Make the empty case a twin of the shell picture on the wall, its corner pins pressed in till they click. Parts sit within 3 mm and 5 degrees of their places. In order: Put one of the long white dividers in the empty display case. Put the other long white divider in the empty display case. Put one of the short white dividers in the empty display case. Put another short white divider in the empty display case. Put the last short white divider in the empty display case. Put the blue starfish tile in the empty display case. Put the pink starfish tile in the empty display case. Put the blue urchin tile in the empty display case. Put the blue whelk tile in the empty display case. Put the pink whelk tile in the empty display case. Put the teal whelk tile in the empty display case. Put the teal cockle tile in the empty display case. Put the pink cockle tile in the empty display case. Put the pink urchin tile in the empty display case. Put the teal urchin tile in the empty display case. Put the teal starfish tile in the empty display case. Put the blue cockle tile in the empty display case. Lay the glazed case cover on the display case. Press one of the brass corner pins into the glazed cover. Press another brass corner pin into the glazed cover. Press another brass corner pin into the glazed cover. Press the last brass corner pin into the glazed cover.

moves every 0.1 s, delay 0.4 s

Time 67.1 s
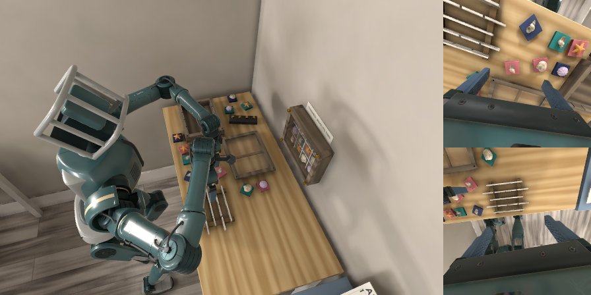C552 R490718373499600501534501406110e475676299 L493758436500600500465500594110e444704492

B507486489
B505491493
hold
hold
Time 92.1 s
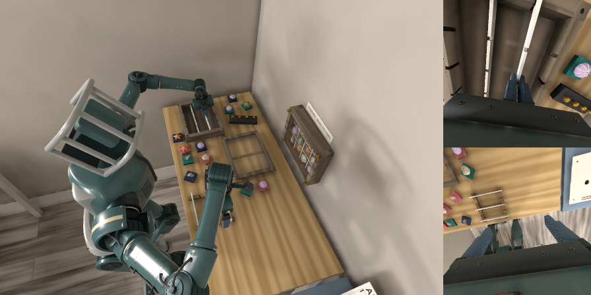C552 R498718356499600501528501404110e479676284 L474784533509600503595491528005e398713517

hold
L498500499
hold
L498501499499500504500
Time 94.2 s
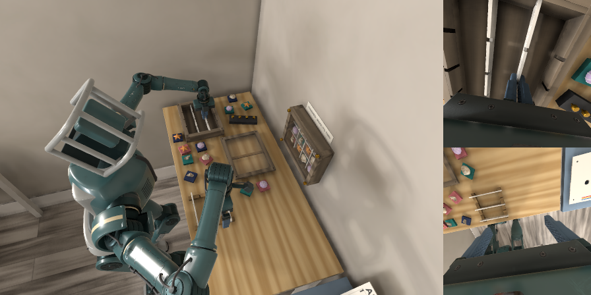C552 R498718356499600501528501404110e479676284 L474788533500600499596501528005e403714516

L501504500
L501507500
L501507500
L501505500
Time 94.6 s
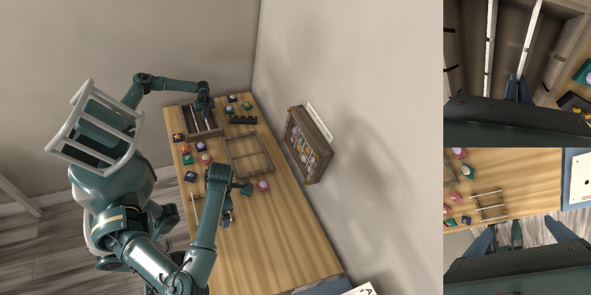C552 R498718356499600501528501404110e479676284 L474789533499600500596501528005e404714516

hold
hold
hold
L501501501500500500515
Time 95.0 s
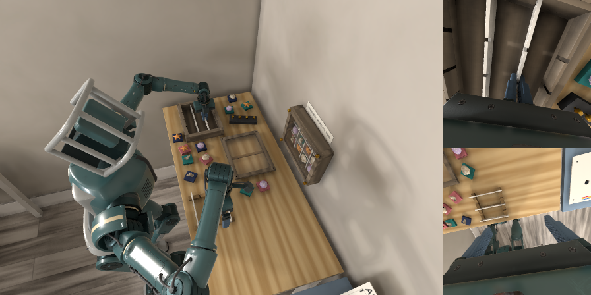C552 R498718356499600501528501404110e479676284 L474791533499600500596500528005e404715516

hold
hold
hold
hold
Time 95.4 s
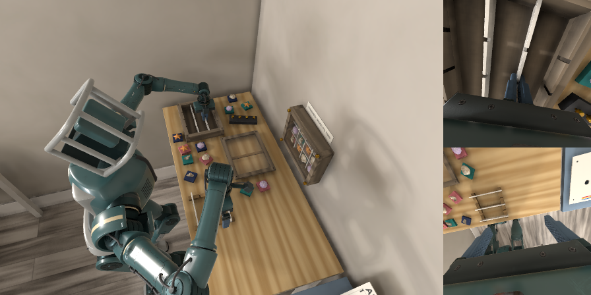C552 R498718356499600501528501404110e479676284 L474791533500600500596500528010e404715516

hold
hold
hold
L499500500
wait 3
L500487500
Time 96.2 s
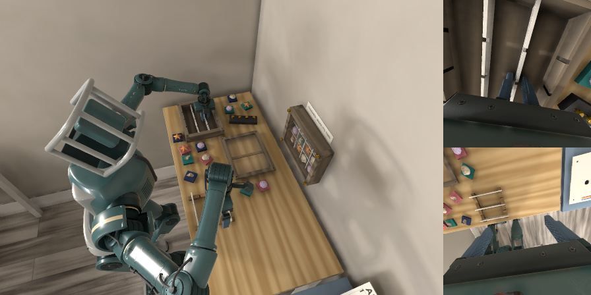C552 R498718356499600501528501404110e479676284 L474791533499600500596501528020e404715516

L501473498500501500500
L504463486500509500500
L506465470500520500504
L510477454500530500500
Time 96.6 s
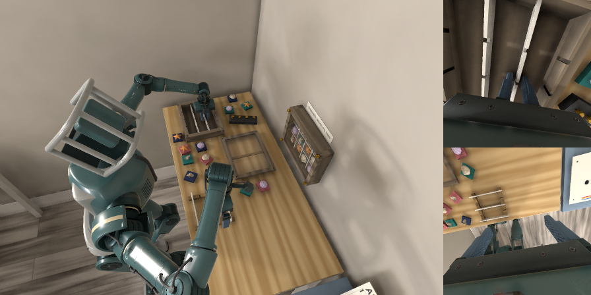C552 R498718356499600501528501404110e479676284 L474790533499600500596501528020e404715516

L512491444499536500500
L513500439499539500500e515498498
L512502440500540500500
L513500439500540500500
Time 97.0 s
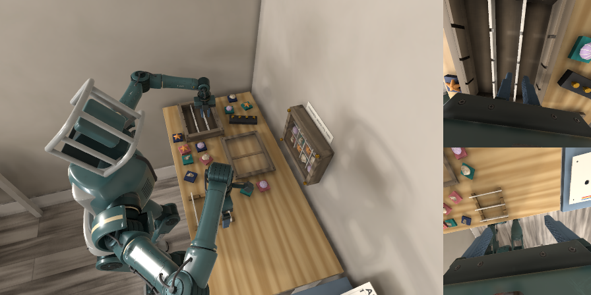C552 R498718356499600501528501404110e479676284 L476777523500600501600500504024e402712517

L513500439499540500500
L513501439499540500500
L512501439499540500500
L512500439500540500500
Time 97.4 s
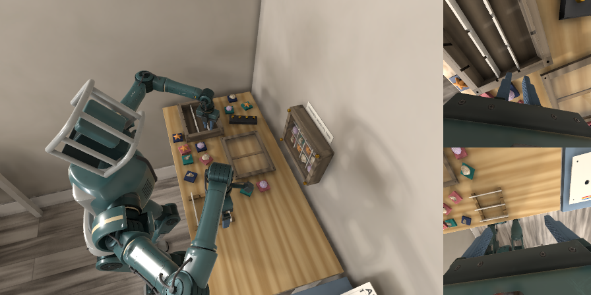C552 R498718356499600501528501404110e479676284 L482777498500600501586500449024e410711516

L513500440500540500500e538500482
L513501440500539500500e540499478
L513501439499539500500
L512501439499540500500
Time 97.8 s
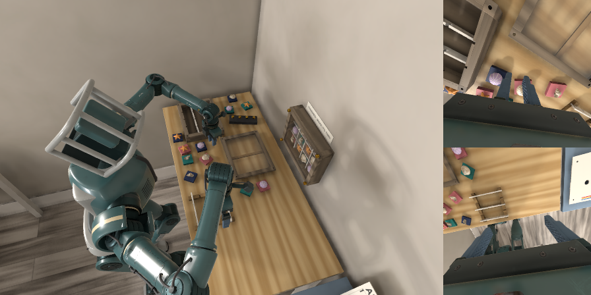C552 R498718356499600501528501404110e479676284 L488777472500600500543500410024e424713511

L512500440500540500500
L513500440500540500500
L513500440500540500500
L513500440499540499500
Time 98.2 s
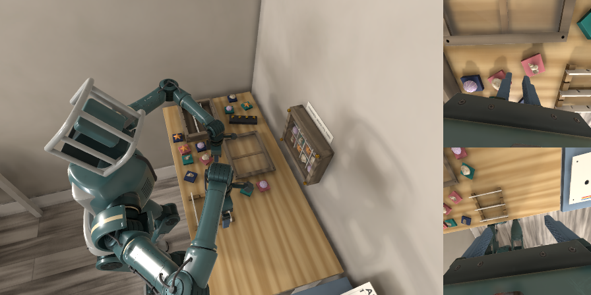C552 R498718356499600501528501404110e479676284 L494777444500600500480500402024e441713500

L513501440499539499500
L513501440499539499500
L512501443500538500500
L509505456500530499500
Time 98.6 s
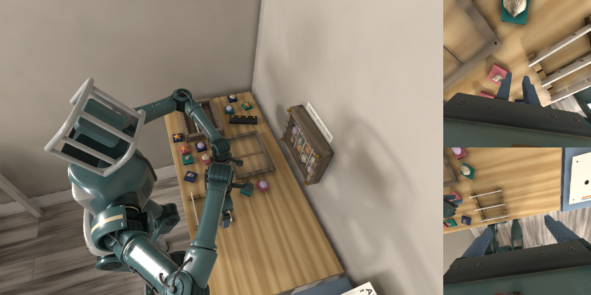C552 R498718356499600501528501404110e479676284 L499777422500600501435500424024e457714483

L506508471500520499500
L503507487
L501503495499503500500
hold
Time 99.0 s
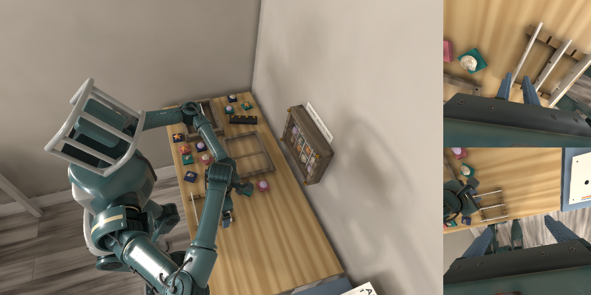C552 R498718356499600501528501404110e479676284 L504778400500600500406500466024e466715464

hold
hold
hold
hold
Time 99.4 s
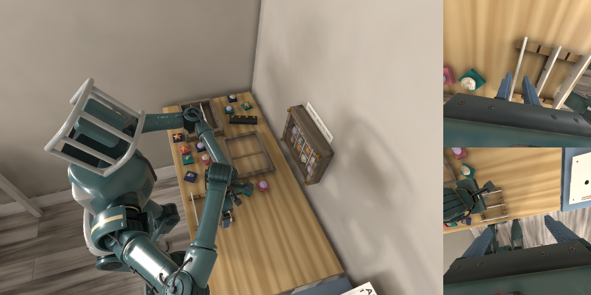C552 R498718356499600501528501404110e479676284 L505780396500600500403500474024e467716460

L501508501
L501517501
L500523500
L500522500
L499517500
L500512500
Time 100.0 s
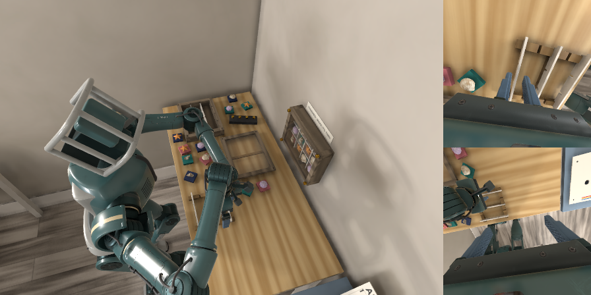C552 R498718356499600501528501404110e479676284 L505783396500600500403500474024e467718460

L500506499
hold
hold
L500500500500500500476
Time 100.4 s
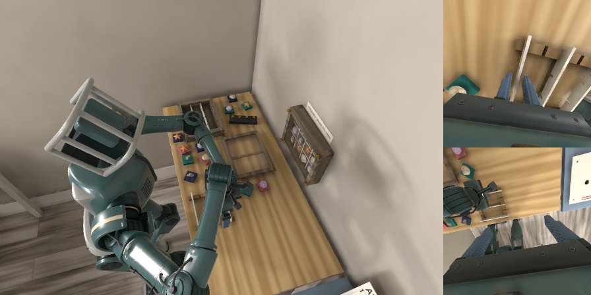C552 R498718356499600501528501404110e479676284 L505791396500600500403500474024e466722459

hold
hold
hold
hold
hold
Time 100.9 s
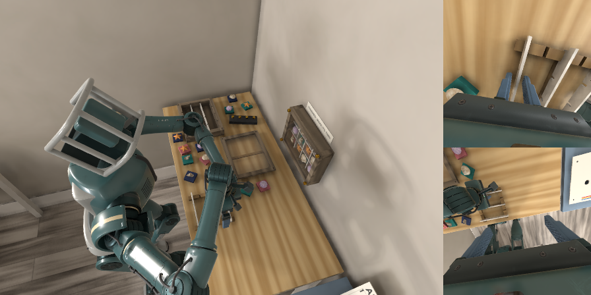C552 R498718356499600501528501404110e479676284 L505791396500600500403500474014e466722459

hold
hold
L500486500
L500472502500499500500
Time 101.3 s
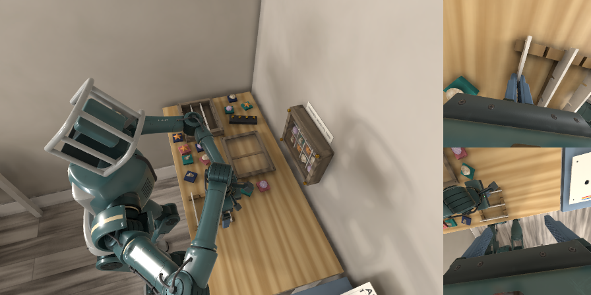C552 R498718356499600501528501404110e479676284 L505791396500600500403500474004e466722459

L498461512500495500500
L494461526500490500500
L490473542499484500500
L487489553499480501500
L486499559499478502500e472496553
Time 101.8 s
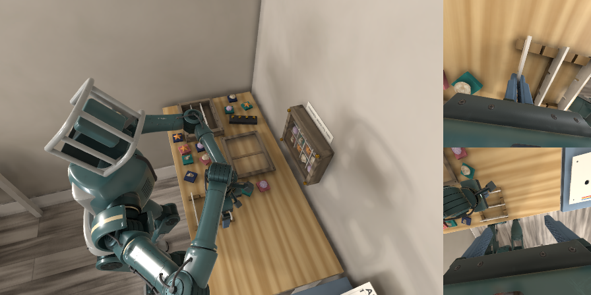C552 R498718356499600501528501404110e479676284 L504779399500600500405500470004e466717462

L485501560499478502500e468496551
L485501560499477501500
L485500560499477501500
L486500560499478501500
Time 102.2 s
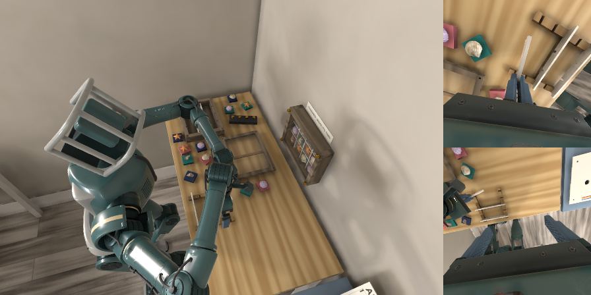C552 R498718356499600501528501404110e479676284 L499775418500600498415499448004e458713481

L486501560498478502500
L486500559499478502500
L486500560499477502500
L486500560499478501500
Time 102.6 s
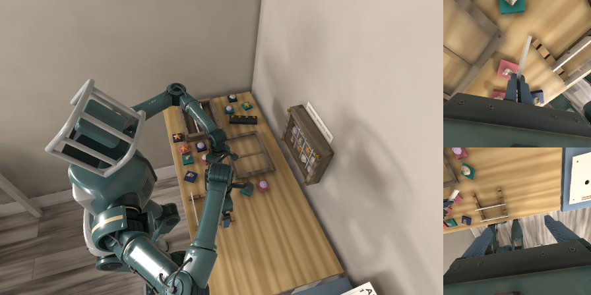C552 R498718356499600501528501404110e479676284 L492775446500600496439497421004e442713500

L485501560499478501500e457496519
L485501560499478502500e463494514
L486500560499477502500
L486500560499477502500
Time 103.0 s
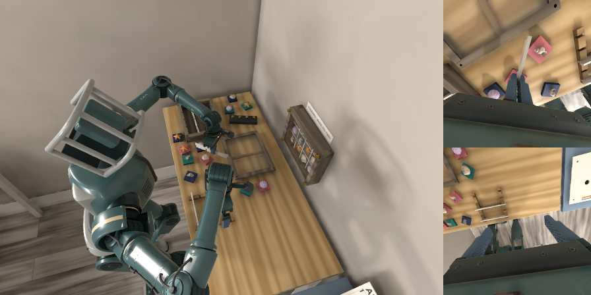C552 R498718356499600501528501404110e479676284 L487775468500600494464494407004e424713511

L486500560499478502500
L486501560499478503500
L486502556499479502500
L490507543500484502500
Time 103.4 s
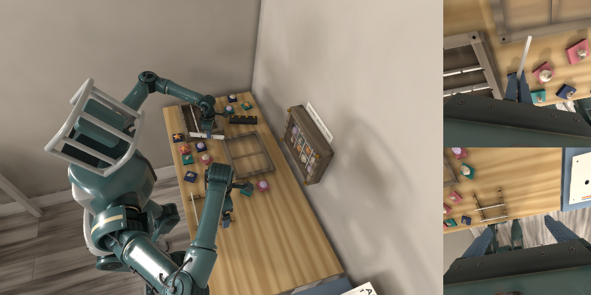C552 R498718356499600501528501404110e479676284 L480775492500600491496491400004e408711516

L494512527500490501500
L497509512
hold
L500500500501500500500
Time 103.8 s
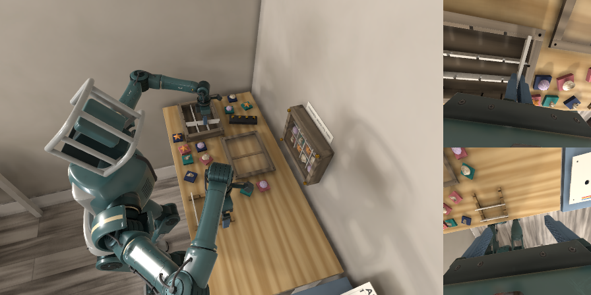C552 R498718356499600501528501404110e479676284 L474777516499599489527490404004e400711517

hold
hold
hold
hold
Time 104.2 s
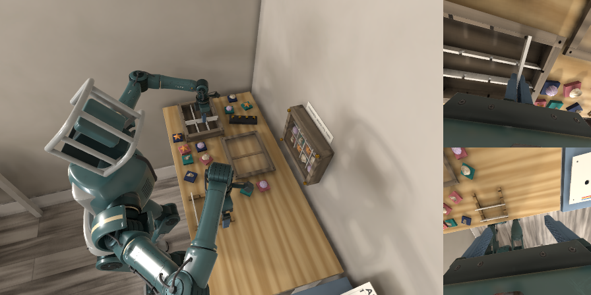C552 R498718356499600501528501404110e479676284 L473778518500599490529490405004e400712517

hold
hold
L501500499
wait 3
L500504500
L499507499
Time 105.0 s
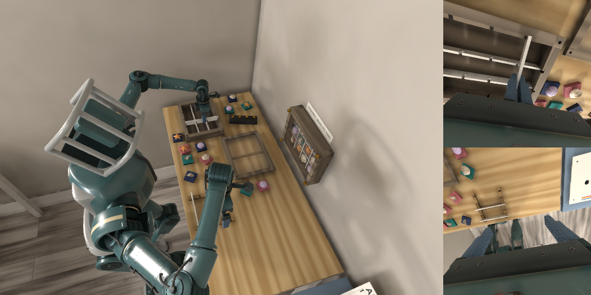C552 R498718356499600501528501404110e479676284 L474778518499599490529490405004e400712517

L499507499
L500505500
L501502500
L502501500
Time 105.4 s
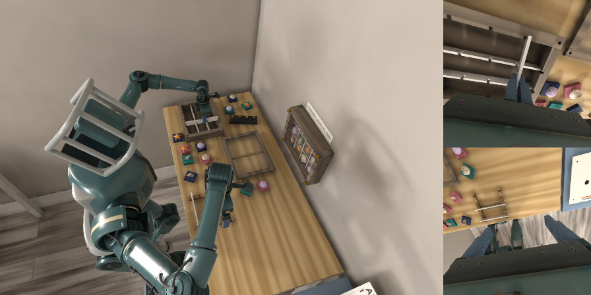C552 R498718356499600501528501404110e479676284 L474780517499599490529491405004e400712517

L502500500500501499500
hold
L502501500500500497500
L502502500500500496500
